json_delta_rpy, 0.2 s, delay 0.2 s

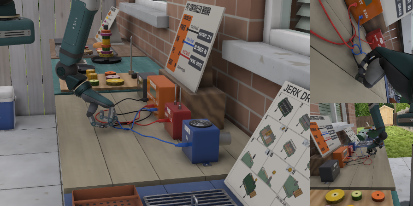R 260 -328 14, -16 -32 -94, 82 -57 6, 0, tips 17 35 105, 19 56 107, 7 45 63. Base. Camera -503 -1612 514, 58 77 -26, 80 -60 1

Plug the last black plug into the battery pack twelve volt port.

{"arm": {"position": {"x": 18.9, "y": 18.4, "z": 15.6}, "rotation": {"roll": 0.9, "pitch": 3.5, "yaw": 6.8}, "index": {"index_x": 0.3, "index_y": -1.0, "index_z": -0.7}, "middle": {"middle_x": 0.0, "middle_y": -0.2, "middle_z": 1.6}}}
